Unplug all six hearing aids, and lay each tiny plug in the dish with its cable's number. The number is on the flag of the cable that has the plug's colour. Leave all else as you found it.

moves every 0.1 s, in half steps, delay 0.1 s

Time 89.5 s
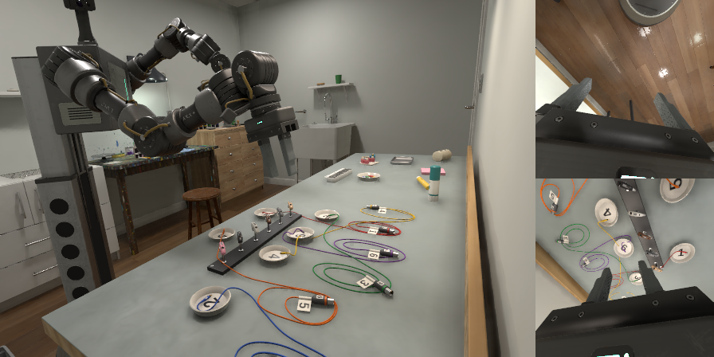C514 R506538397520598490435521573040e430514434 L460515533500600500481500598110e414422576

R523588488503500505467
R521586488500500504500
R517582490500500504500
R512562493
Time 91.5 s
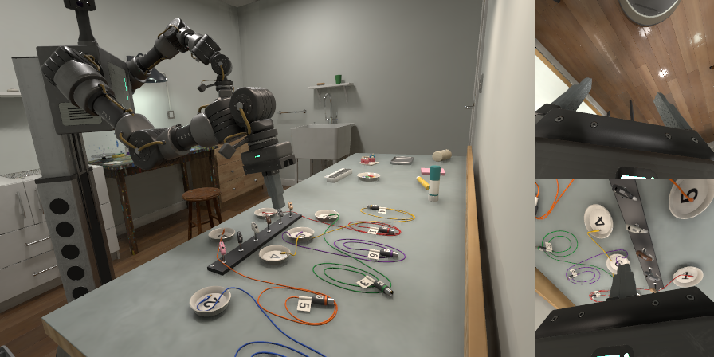C514 R500552396519597488429522567000e426521436 L460515533500600500481500598110e414422576

R405510513495490499500e425572508
R407518512495490499500
R411524511495490499500
R424532509497492499500
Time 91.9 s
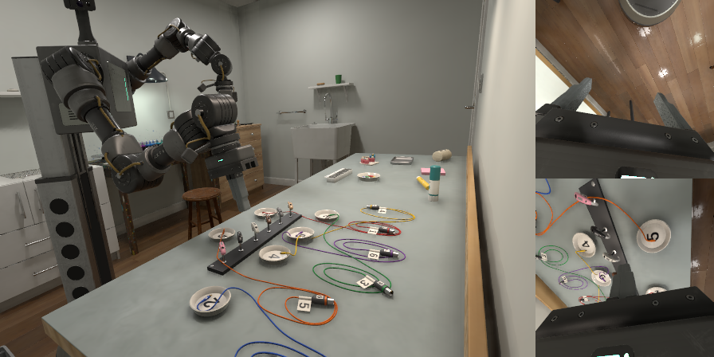C514 R481554398522596486425526561000e410537438 L460515533500600500481500598110e414422576

R442536504497496499500
R463532501
R479522501
R490510499
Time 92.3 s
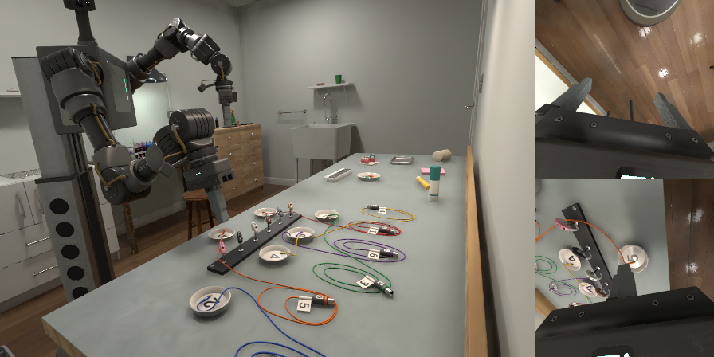C514 R471561399524596485424528558000e399545441 L460515533500600500481500598110e414422576

hold
hold
R501500502
hold
hold
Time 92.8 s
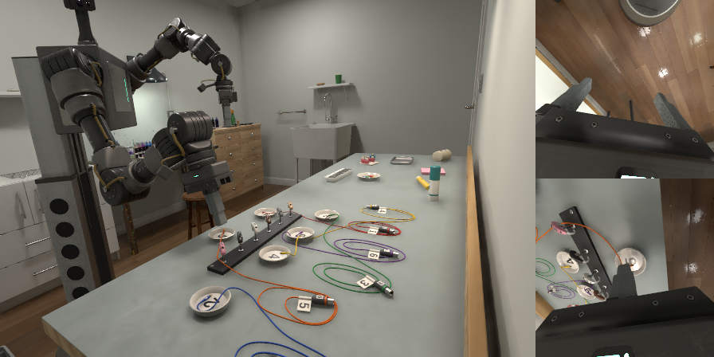C514 R470562399523596485424528558000e398546442 L460515533500600500481500598110e414422576

R502508499
R503516498
R504520500
R505516501
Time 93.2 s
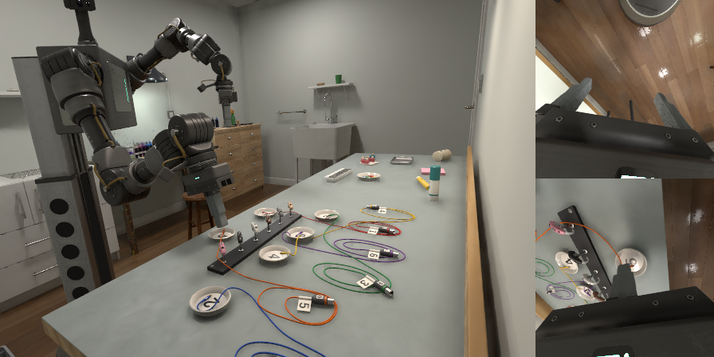C514 R470563398523596485424528558000e398546442 L460515533500600500481500598110e414422576

R505514501
R504514502
R504510502
hold
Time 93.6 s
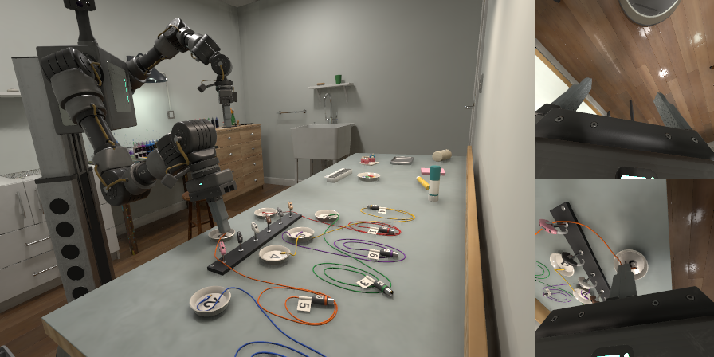C514 R471567399523596485424528558000e398546443 L460515533500600500481500598110e414422576

R498494501
R497488502
R497490502
hold
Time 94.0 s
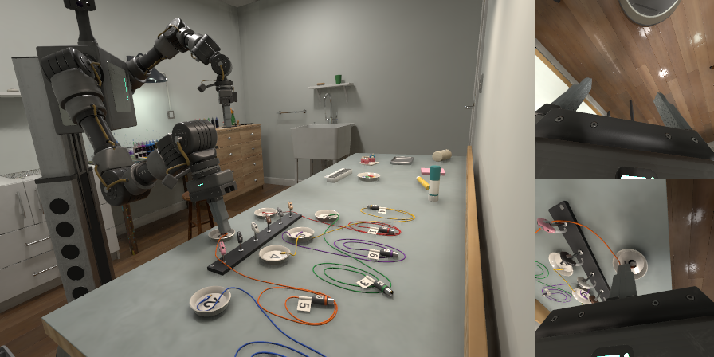C514 R471566399523596485424528558000e398546443 L460515533500600500481500598110e414422576

hold
hold
hold
hold
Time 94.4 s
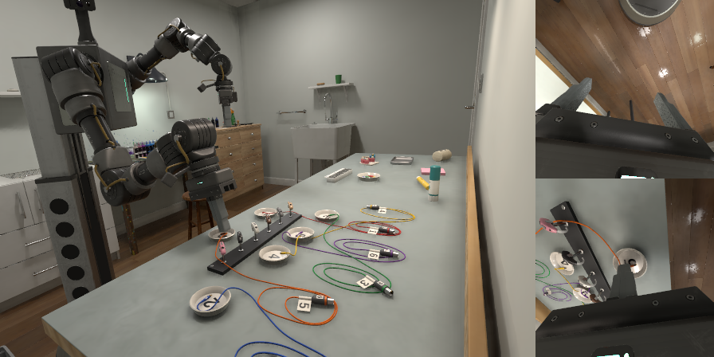C514 R471566399523596485424528558000e398546443 L460515533500600500481500598110e414422576

R500478500498500497500
R502454499496500493540
R503432498494500490540
R507422496493500488540
